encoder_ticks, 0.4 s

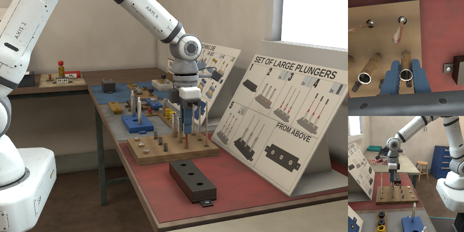R joints -15 25 108 0 48 5, 543 132 76, 0 0 -100, 18 -98 0, 17. Torso joints 363. Camera 403 -899 392, 10 96 -26, 99 -11 -2
1874,2331,3273,2047,2589,2107,17,363

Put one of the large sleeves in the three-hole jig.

1937,2270,3266,2047,2655,2044,1,362
